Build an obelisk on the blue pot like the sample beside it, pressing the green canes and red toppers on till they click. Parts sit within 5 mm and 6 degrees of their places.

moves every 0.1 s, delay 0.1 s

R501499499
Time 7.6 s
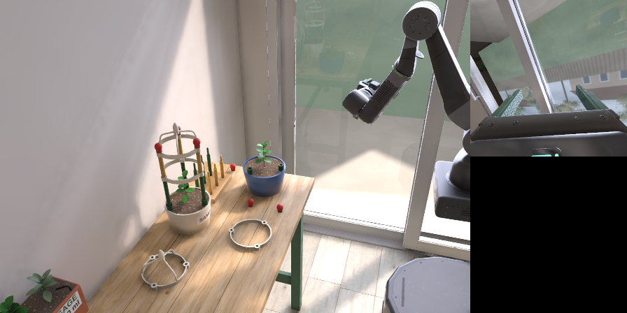C530 R638659652568507573430478568110e637577583

B502502500
B508507500
R500500499 B517514500
B526521500
B533527500
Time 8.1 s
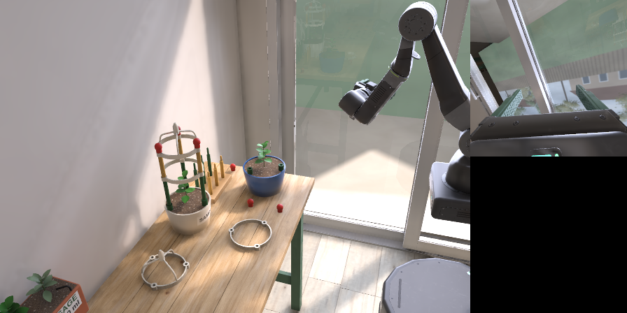C530 R633659650568507573430478568110e633577582

B538532500
B543537500
B547540500
B549541500
B549541500
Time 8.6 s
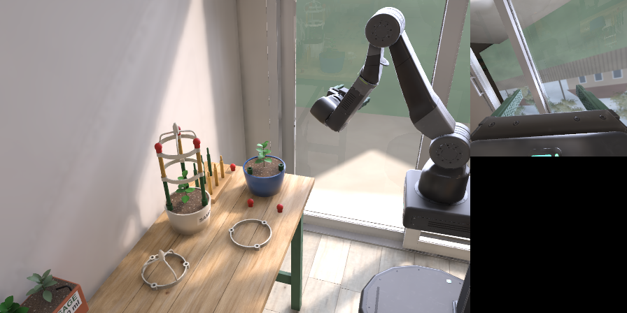C530 R603659640568507573430478568110e605577572

B548540500
B546539500
B543536500
B538532500
B532527500
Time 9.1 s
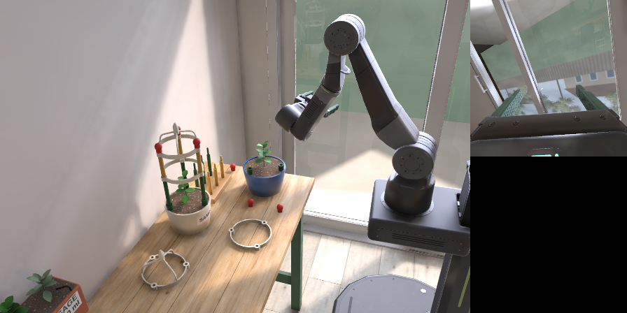C530 R572659628568507573430478568110e573577561

B525521500
B517514500
B509507501
hold
hold
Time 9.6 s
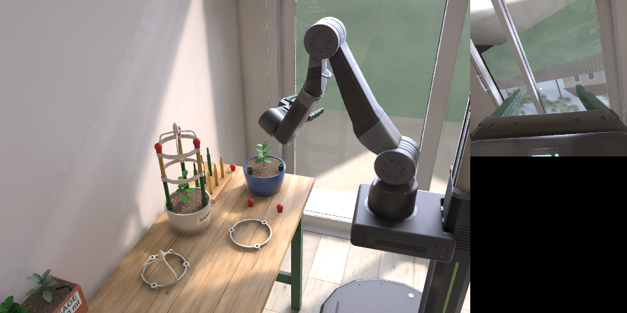C530 R559659624568507573430478568110e558577555

hold
hold
hold
hold
hold
R495501500500501505460
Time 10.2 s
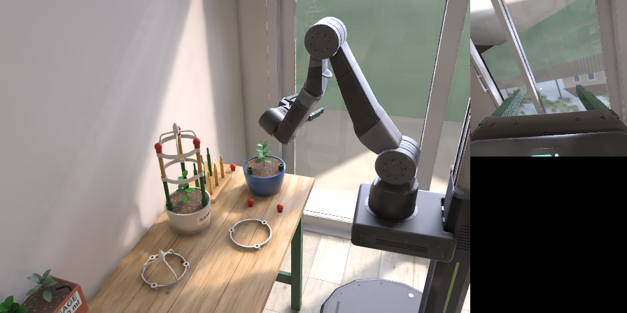C530 R559659624568507573430478568110e558578555

R488503502499503512460
R480505502498504518460
R473507502498504522500
R467508502497505526460
R463509502496505529460
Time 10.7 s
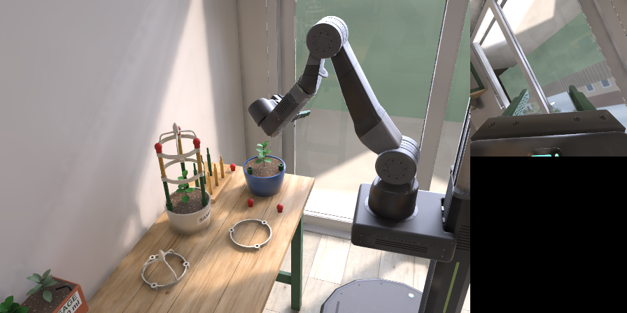C530 R548662625567530568444461573072e559576553

R461508500496505529500
R460507499495506529500
R459507498494506529500
R459507498494506529500
R460506498493507529500
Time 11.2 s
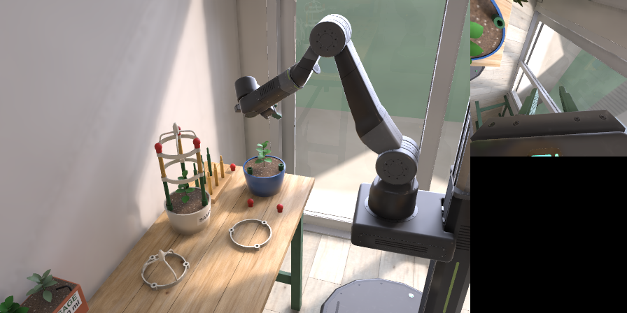C530 R526667624546569555479448583043e561575550

R461505498492507528500
R462506498492508528500
R463508498491509527500
R462508498490510527500
R460508498490511526500
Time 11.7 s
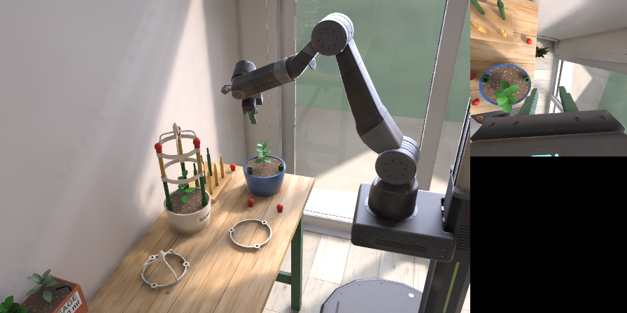C530 R503671623510593536519462591043e562574551

R455510497490511526500
R449512496490509524500
R446515496492507519500
R445518496493504514500
R450521496495501509500
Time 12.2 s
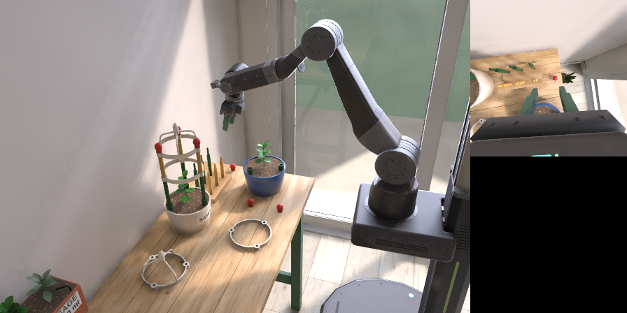C530 R476678621475595520545493589043e556579556

R456523497498499505500
R466524497499498502500
R477523497499498501500
R488519498500499501500
R495515498
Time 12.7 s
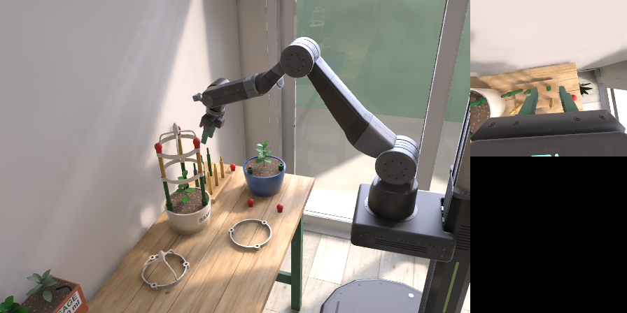C530 R456691620468594515544500590043e541592561

R499508499
hold
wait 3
R501499499
R502499499
hold
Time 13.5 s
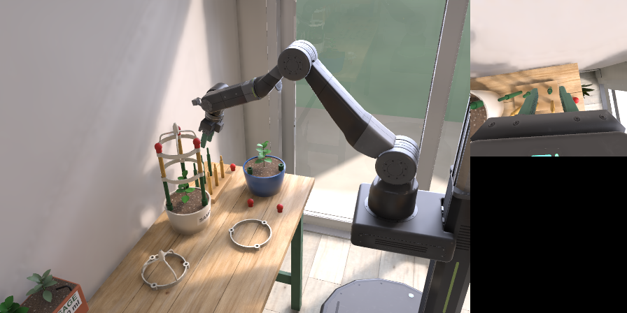C530 R455694619468593516544500590043e539594561

R501498499
hold
hold
R501509500
R501520500
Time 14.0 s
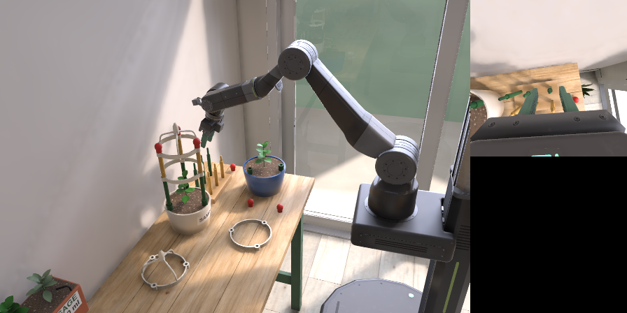C530 R455694619468593516544500590043e539594561

R501528500
R501530500
R501528500
R501523499
R501517499
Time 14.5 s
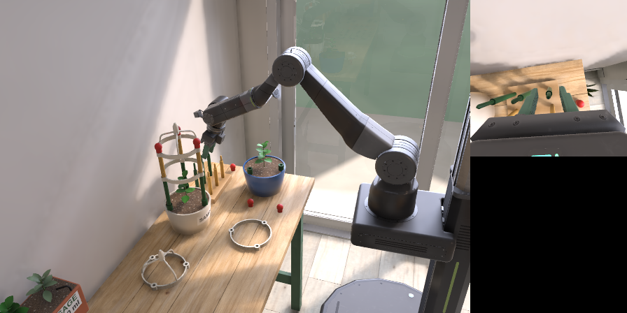C530 R455708620468593516544500590043e534600563

R501511499
R501505500
hold
hold
R501499499
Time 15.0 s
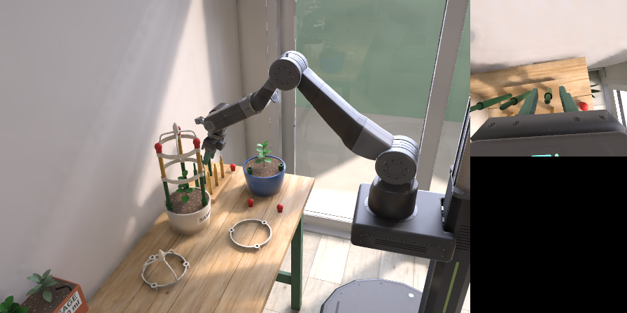C530 R455714620468593516544500590043e533603564

R501499499500500500460
R501499499500500500460
R501499499500500500460
hold
R500499500500500500465
hold
R501498499
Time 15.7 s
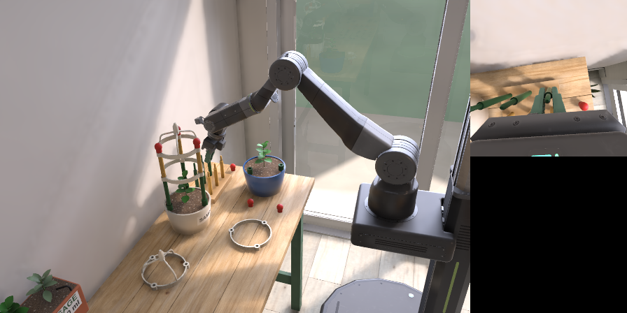C530 R455714620468594515544500590013e533603564

R501490499
R501480499
R502468498
R503459496500499500500
R507455490
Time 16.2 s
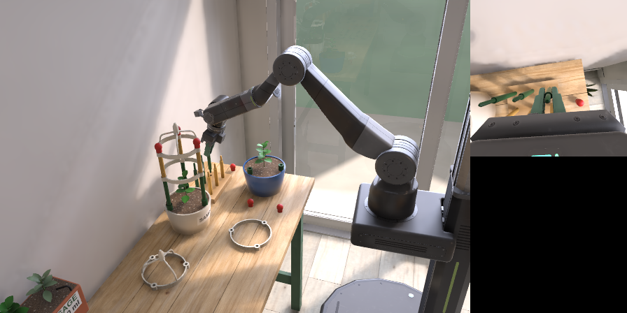C530 R456703619468593515543500590013e536599563

R512455484500498500500
R518460476500498500500
R523467470500497500500
R527474466500497500500
R531479465500497500500
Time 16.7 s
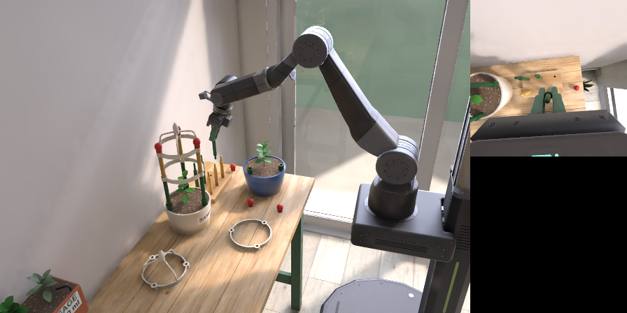C530 R465682607467593514539500592013e549583554

R536482468500497499500
R539484472
R542490478499499500500
R542497483
R536507487
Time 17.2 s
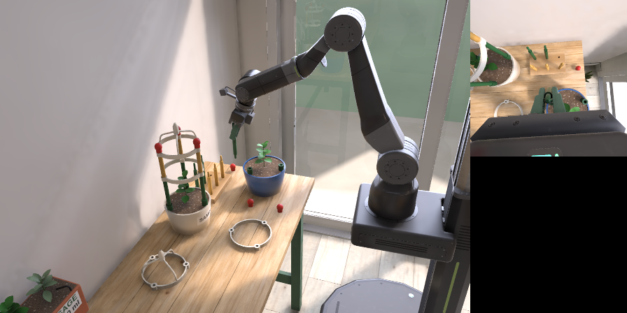C530 R486674593466593513536500593013e569569543

R527514490
R515516494
R507514498
R503508499
hold
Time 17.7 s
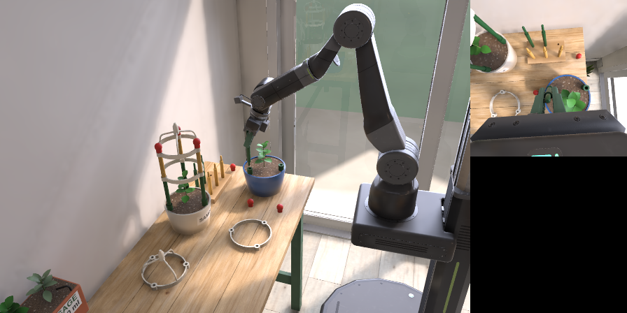C530 R497682589467593513536500593013e574567541

hold
R500499500
hold
hold
R501502500
R501505500
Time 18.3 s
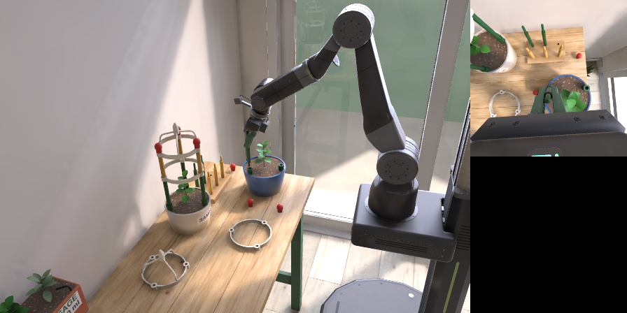C530 R496682589467593513536500593013e574567541

R501507499501501500500
R501508499
R501510499500500500500
R501511500
R501511500
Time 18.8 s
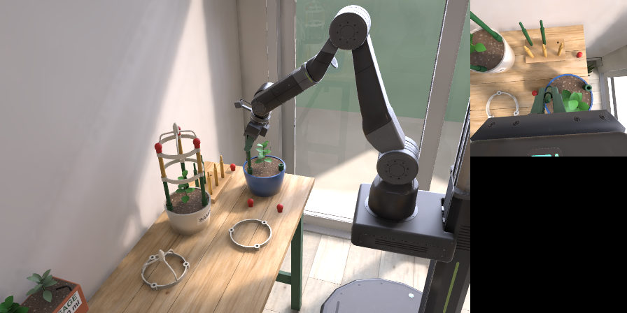C530 R497686589467593513537500593013e571568542

R501511500
R501512499
R501516500
R501517500
R501516499
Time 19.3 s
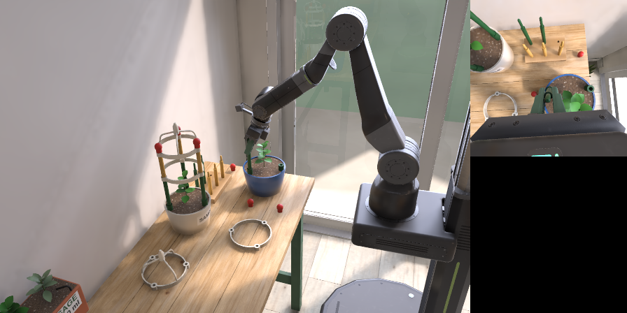C530 R497689589465593514536500593013e569569543

R501508499
R501501499
R501499499
hold
hold
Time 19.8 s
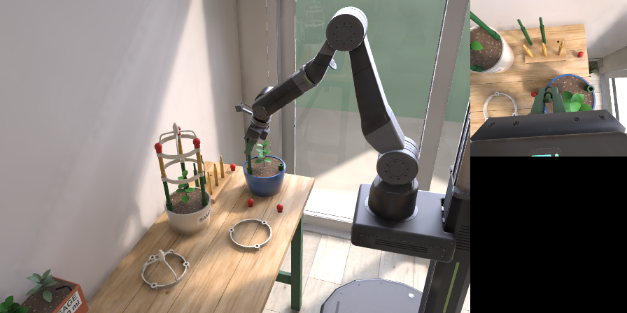C530 R496689589466593514537500593013e570569543

R501499499499500499529
hold
R501499499500500499500
hold
hold
hold
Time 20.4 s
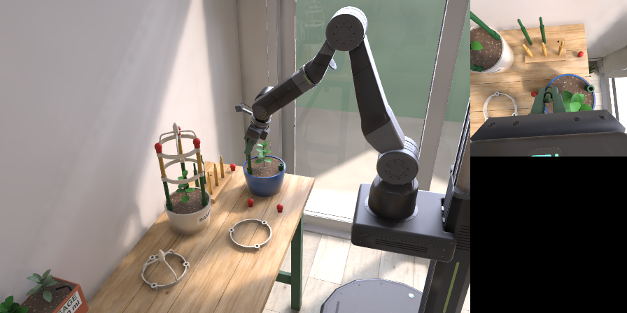C530 R497689589466593514537500593013e570569543

hold
hold
hold
hold
R499488500
R495478501
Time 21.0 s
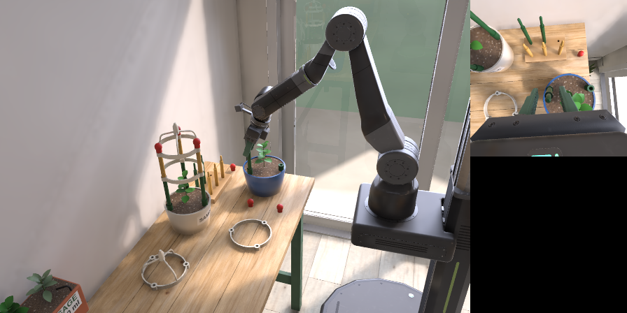C530 R497689589467593513537500593042e569569543

R484477504500499500500
R470482507
R458490510500499500500
R451497513500499500500
R450504517
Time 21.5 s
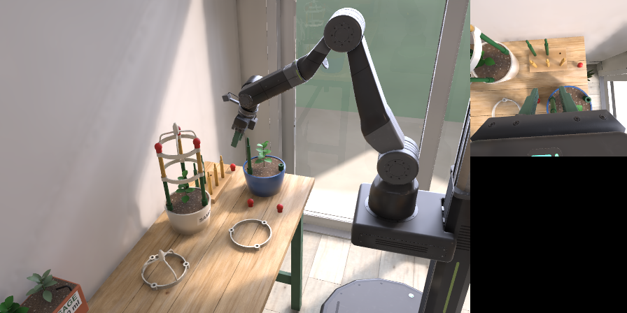C530 R484679592467593513535500594042e566570543

R452509521
R456514524500501501500
R460518524
R468522517
R476523509
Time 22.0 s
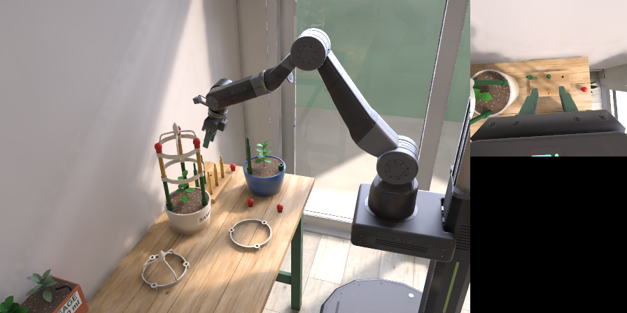C530 R457685603467594513536500593042e545586552

R486520504
R495516501
R500508500
R501502500500500500500
hold
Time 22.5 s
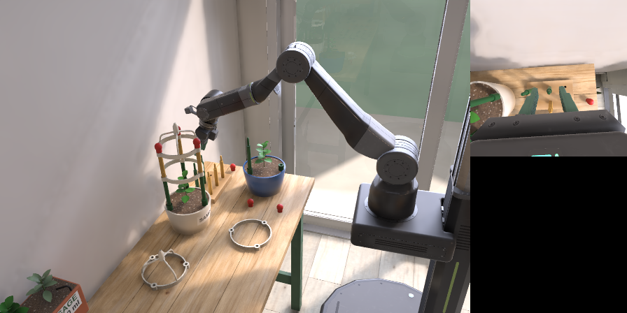C530 R450695606467593513536500593042e537594555

hold
R501512499
R501526499
R500533499
R500532500
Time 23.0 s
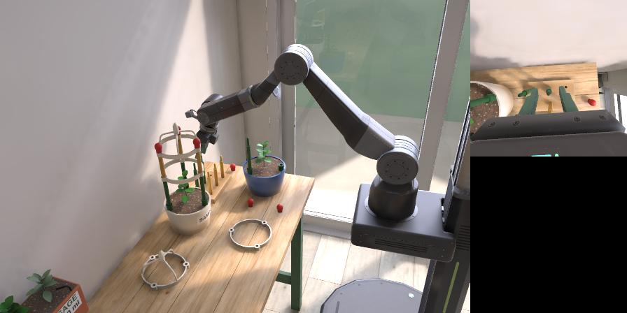C530 R450701606467594513536500593042e535597556

R501526499
R501517499
R501508499
hold
R501499500
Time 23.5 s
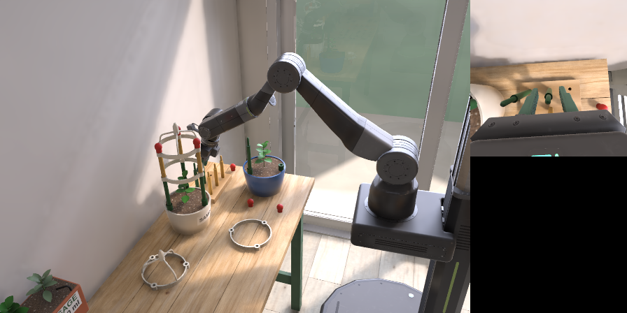C530 R449714606467594513536500593042e530602557

hold
R501499500500500500460
R501499500500500500460
R501499500500500500460
hold
R501499499500500500466
hold
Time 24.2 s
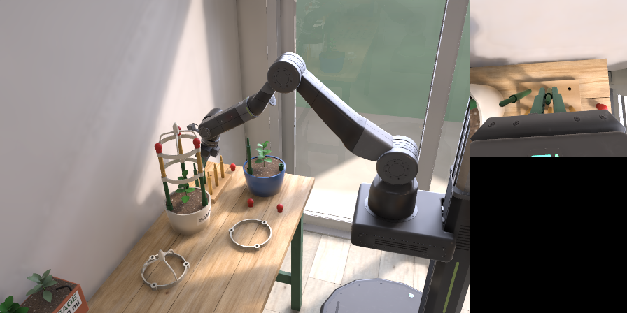C530 R450714606467594513536500593014e530602557

R501498499
R500489500
R501478500
R505465500
R510456500500501500500
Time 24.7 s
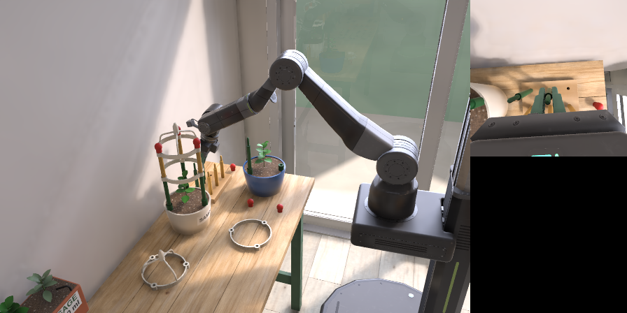C530 R450707606467594513536500593013e532600557

R518451501500502500500
R525452503500502500500
R532456504500503500500
R538461505500503500500
R544468506500504500500
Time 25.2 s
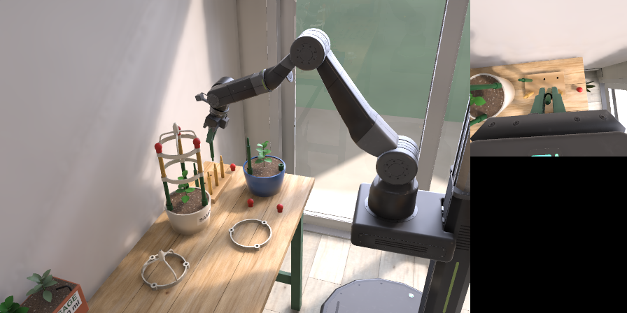C530 R463682608467593514540500592013e547584553

R549476508500505499500
R552486509500506499500
R553493509500507500500
R554500509500507500500
R552505509500507499500
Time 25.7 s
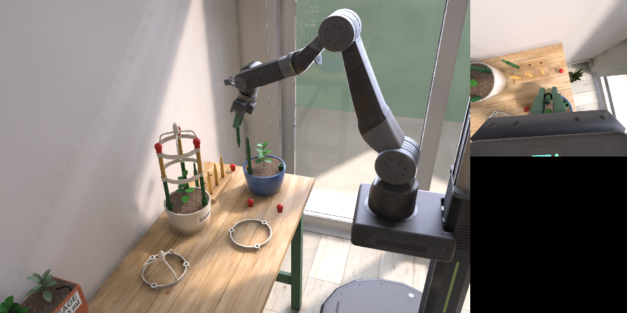C530 R490673613469593517549500587013e567571551

R544510508500506499500
R534514506500505500500
R520516503
R509514501
R503508500501501499500
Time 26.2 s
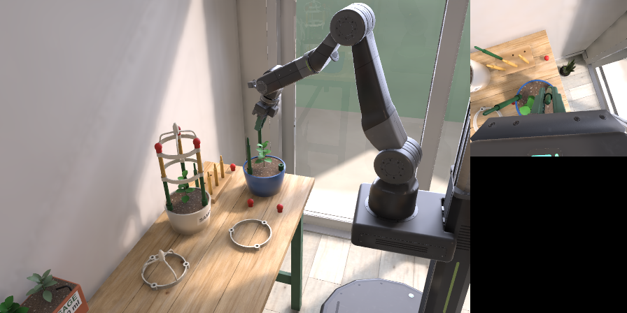C530 R509680617470593520556500583013e575568551

R501502499
R501500498500500500500
hold
hold
R500501500
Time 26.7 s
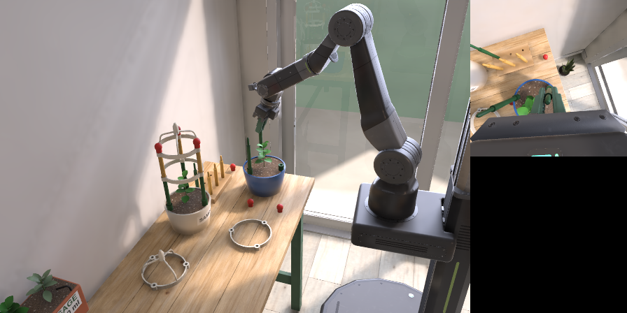C530 R509682617471594520557500582013e574569552

R501504500
R501507499
R501508499
R500509499
R501511499
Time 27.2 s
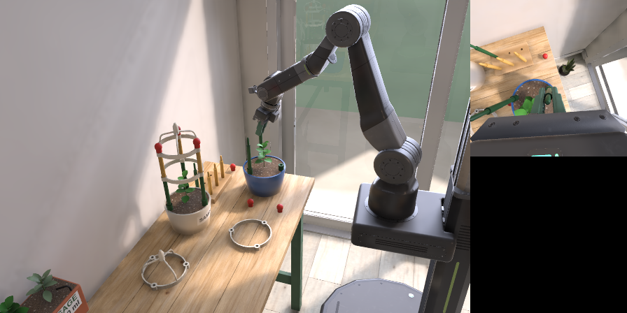C530 R509685617471594520557500582013e573569553

R501512500
R501511499
R501512499
R501516499
R502517499
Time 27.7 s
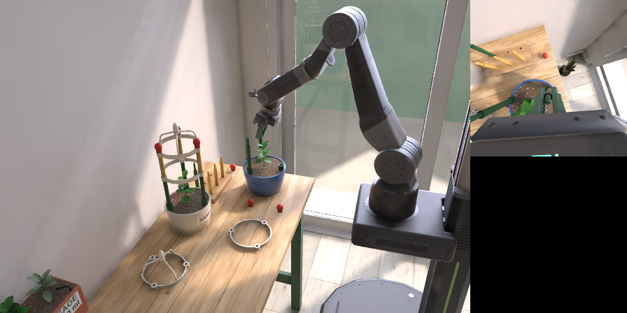C530 R509689617470593521557500582013e570571555

R502515499
R502508499
R502501499
R502499499
hold
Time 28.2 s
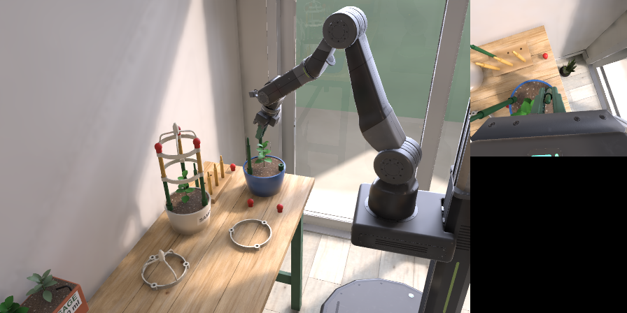C530 R509689617470593521557500582013e571571554

hold
R502499499499500499529
hold
hold
hold
hold
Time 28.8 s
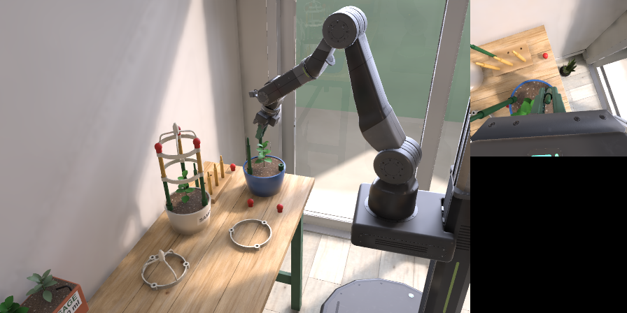C530 R509689617470593521557500582019e571571554

hold
hold
hold
hold
hold
R500488500
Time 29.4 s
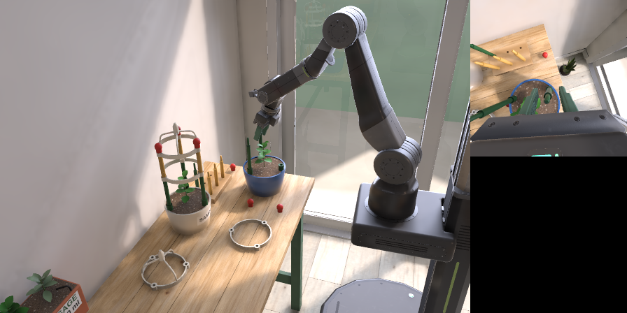C530 R509689617471594520557500582042e571571554

R497476502501499500500
R489471508501497500500
R479471512500495501500
R469478511500492501500
R461485506501489501500
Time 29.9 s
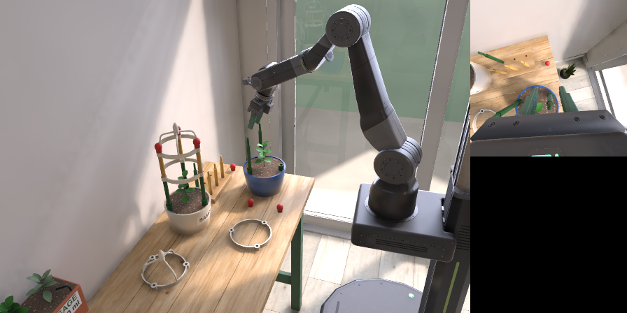C530 R502676621469593519552500585042e573570553

R456493495501486501500
R455499486501484502500
R457504479500483502500
R461506476500483502500
R462508474500483502500
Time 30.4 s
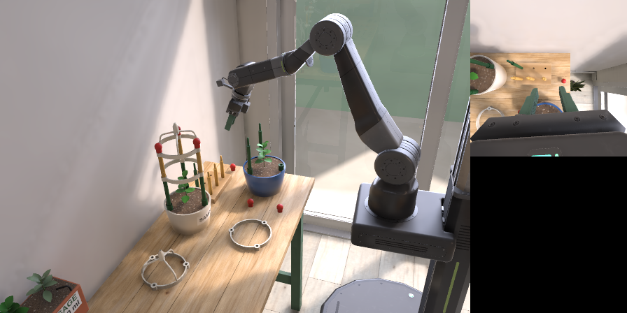C530 R478675615463592510525500597042e562575555

R463510473500482502500
R463513472500482502500
R463515471500483502500
R463518472500485502500
R465521475500486502500
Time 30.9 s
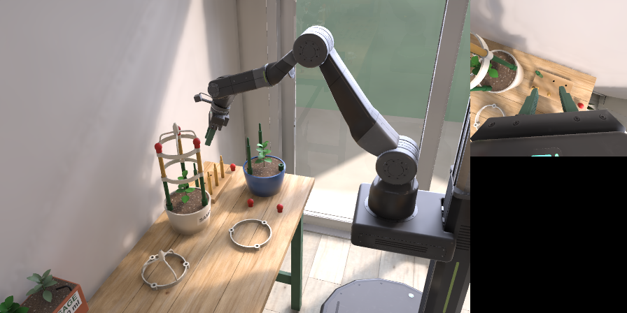C530 R457682599459591497492500600042e549583555

R471522481500489501500
R478521487500493501500
R486518492500496501500
R493513496500498501500
R498507499
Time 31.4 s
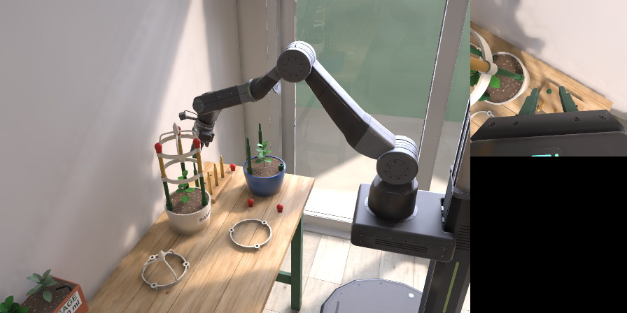C530 R444694591459591490477500597042e537593554

hold
hold
hold
R501512499
R501526499
R500534499
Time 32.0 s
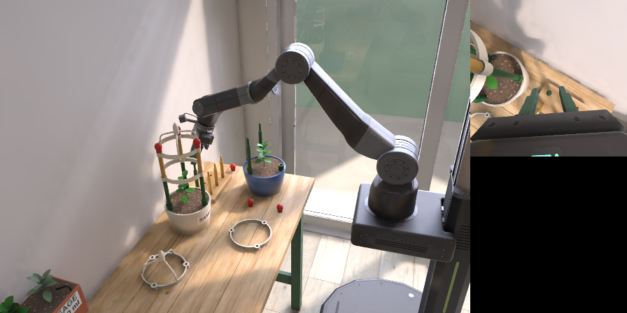C530 R444697591459591490477500597042e536595555

R500533500
R501526500
R501517500
R501507499
hold
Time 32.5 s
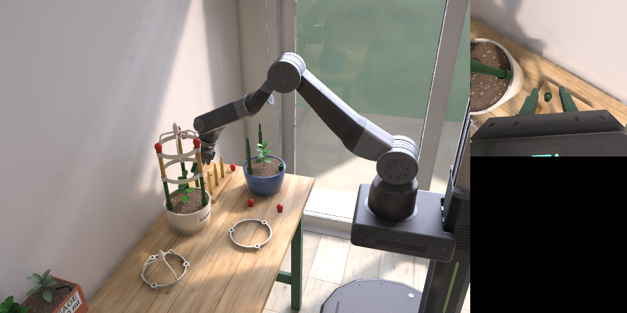C530 R443713591459591490477500597042e530603557

hold
hold
R501499500500499500460
R501499500500499500460
R501500500500500500460
R501500500500500500466
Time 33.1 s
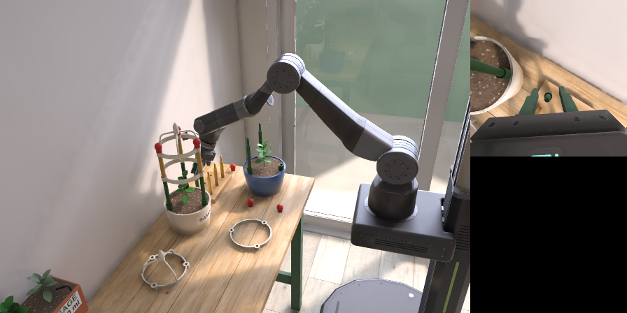C530 R443713591459591490476500597034e530603557

hold
hold
R501498499
R501490499
R500479499
R501467499500501500500
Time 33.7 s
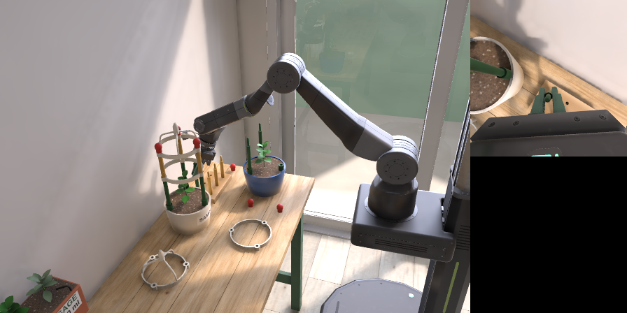C530 R443712591459591490476500597013e530602557

R502458499500503500500
R505452497500504500500
R509451494500504500500
R516456490500504500500
R523463487500504500500
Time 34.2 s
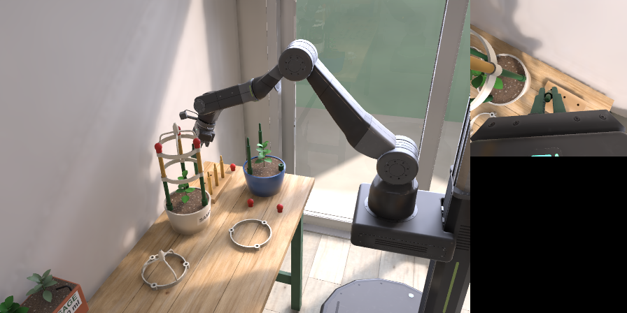C530 R445689590458591492481500598013e540590552

R533472484500505500500
R541480481500506500500
R545485482500507500500
R547488485500508499500
R549489488500509499500
